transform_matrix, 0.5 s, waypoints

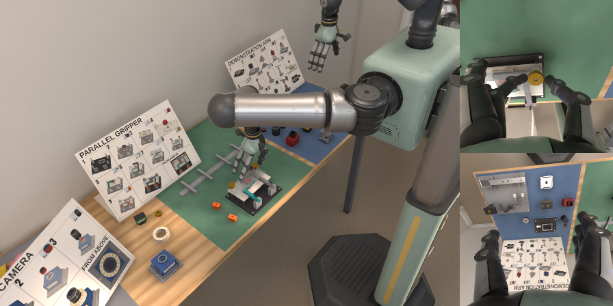R 447 -188 343, 0 0 -100, 0 100 0, 126, tips 0 -75 145, 23 74 147, 0 74 147, -23 74 147. L 460 240 79, -1 1 -100, -16 -99 -1, 28, tips 0 24 144, 23 -83 143, 0 -22 146, -23 -87 141. Base. Camera -268 995 1098, 56 -49 -67, -71 -69 -9
right matrix: -1.000 0.000 -0.002 0.447 0.000 1.000 0.000 -0.188 0.002 0.000 -1.000 0.343; gripper: 0.126; thumb: 0.000 -0.075 0.145; index: 0.023 0.074 0.147; middle: 0.000 0.074 0.147; ring: -0.023 0.074 0.147
left matrix: 0.988 -0.156 -0.011 0.460 -0.155 -0.988 0.009 0.240 -0.012 -0.008 -1.000 0.079; gripper: 0.028; thumb: 0.000 0.024 0.144; index: 0.023 -0.083 0.143; middle: 0.000 -0.022 0.146; ring: -0.023 -0.087 0.141
base: 0.000 0.000 0.000

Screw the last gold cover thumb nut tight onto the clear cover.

right matrix: -1.000 0.000 -0.001 0.447 0.000 1.000 0.000 -0.188 0.001 0.000 -1.000 0.343
left matrix: 0.963 0.269 -0.011 0.460 0.269 -0.963 0.006 0.240 -0.009 -0.009 -1.000 0.079; gripper: 0.027; thumb: 0.000 0.022 0.145; index: 0.023 -0.103 0.129; middle: 0.000 -0.021 0.147; ring: -0.023 -0.103 0.129
